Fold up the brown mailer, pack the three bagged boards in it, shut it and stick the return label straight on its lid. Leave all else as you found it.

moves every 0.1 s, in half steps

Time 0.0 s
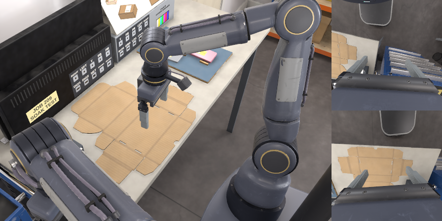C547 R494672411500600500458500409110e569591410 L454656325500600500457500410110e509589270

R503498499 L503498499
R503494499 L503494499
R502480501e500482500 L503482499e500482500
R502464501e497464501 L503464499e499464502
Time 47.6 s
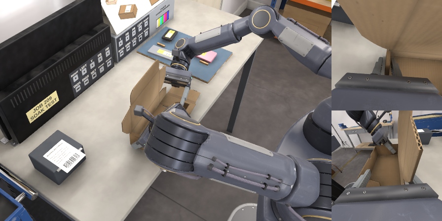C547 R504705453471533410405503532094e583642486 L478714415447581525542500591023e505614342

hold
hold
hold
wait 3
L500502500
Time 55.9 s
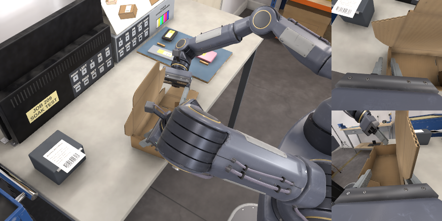C547 R504705453470533410406503533089e583642486 L485702408445580524539499592023e510604336

L496536494
hold
hold
hold
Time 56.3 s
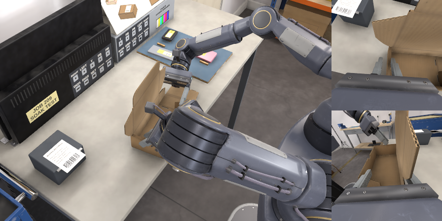C547 R504705453470533410406503533089e583642486 L485702408445579525540499592023e510604335

L499512496
L501492496495500496500
L503490503
L502500513
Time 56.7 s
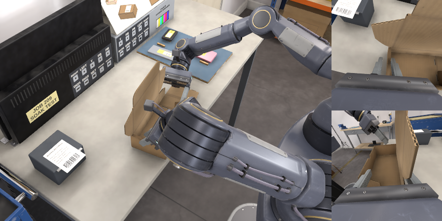C547 R504705453470533410406503533089e583642487 L485701409446581524540500592023e511603336

R501518503 L489532517498500499500
R501516503 L478554515
L483542507
R501518503 L496512501
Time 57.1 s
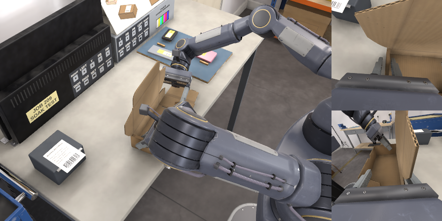C547 R504705453470533410406503533089e583642487 L482709411446581523540500592023e507609340

hold
hold
hold
hold
L491514507500500500488
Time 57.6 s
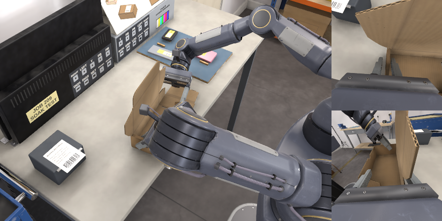C547 R504705453470533410406503533089e583642487 L482709412446581523540500592023e507609340

L485526514500500500476
L488520510
hold
hold
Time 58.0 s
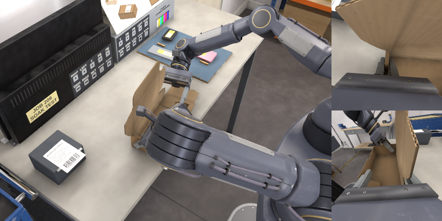C547 R504705453470533410406503533089e583642487 L480713413446581523540500592012e506613342

hold
L502500501
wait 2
L502500501500500500509
hold
L502506501
L502510501
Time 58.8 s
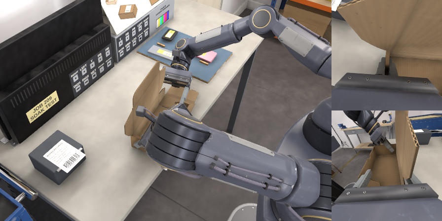C547 R504705453470533410406503533089e583642487 L480713413446581523540500592009e505613342

L502516501
L502520501
L502524501
L502522501
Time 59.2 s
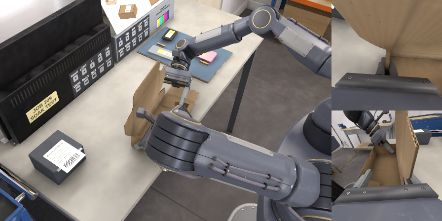C547 R504705453470533410406503533089e583642487 L480715413446581523540500592009e505615342

L502524501
L502528501
L502530501
L499532502
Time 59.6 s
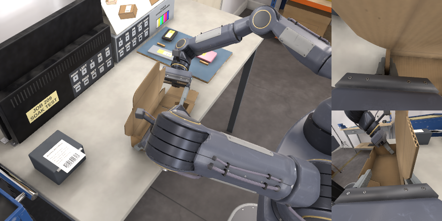C547 R504705453470533410406503533089e583642486 L480716413448583522540500592009e505615343

L499532502
hold
hold
L497510501
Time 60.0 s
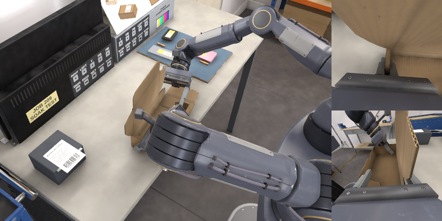C547 R504705453470533411406503533089e583642486 L480716413450583522540500592009e505615343

L497496501
L497492503
hold
L499496502
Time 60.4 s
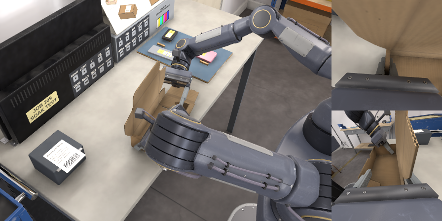C547 R504705453470533410406503533089e583642487 L480716413449583523540500592009e505614342

R501516503
R499516502 L499498502502498507490
R499514497
R496508494504500506511
